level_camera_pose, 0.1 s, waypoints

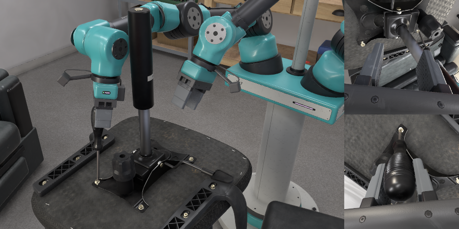R -177 478 742, -14 97 -22, -24 18 95, 33. L 33 450 782, -42 87 -26, -54 -47 -70, 49. Camera 1450, 0 53 85, 100 0 0
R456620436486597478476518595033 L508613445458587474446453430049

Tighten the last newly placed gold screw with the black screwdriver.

R456619436485596478422503563000
